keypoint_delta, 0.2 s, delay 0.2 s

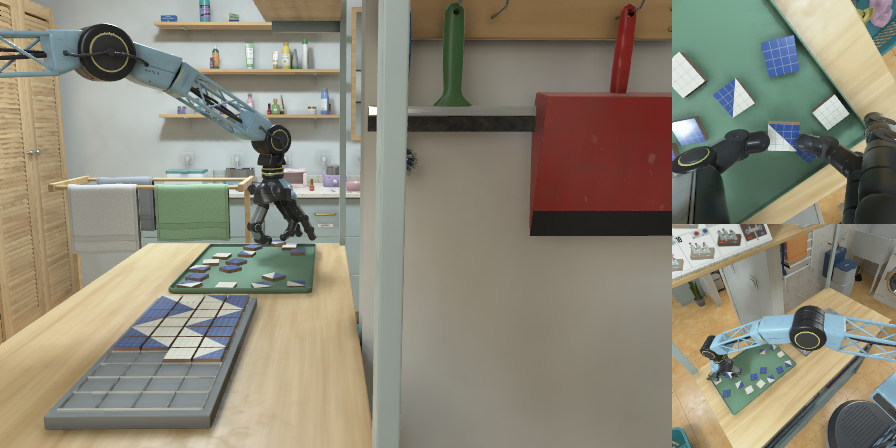R -164 323 1519, 3 100 3, 71 -4 71, 32, tips 0 -29 158, 30 109 169, 0 26 160, -30 107 170. Camera 364, 0 18 98, 100 0 0

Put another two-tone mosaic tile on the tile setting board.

R488478418513499512488500495t500502499i500496502m500495498r500499501
